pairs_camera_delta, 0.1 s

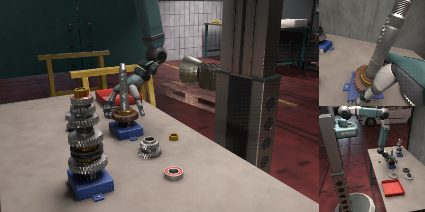R -118 25 1044, 3 99 -11, -100 2 -3, 96, tips 15 -13 123, 21 106 124, 4 106 125. Base. Camera 1201, -2 -95 -31

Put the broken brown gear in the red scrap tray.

position x=+0 y=+0 z=-1 rotation rx=-0.1 ry=+0.1 rz=+0.0 thumb thumb_x=+0 thumb_y=+5 thumb_z=+1 index index_x=+0 index_y=-2 index_z=+0 middle middle_x=+0 middle_y=-3 middle_z=+0 | base forward=+0 left=+0 turn_left=+0.0
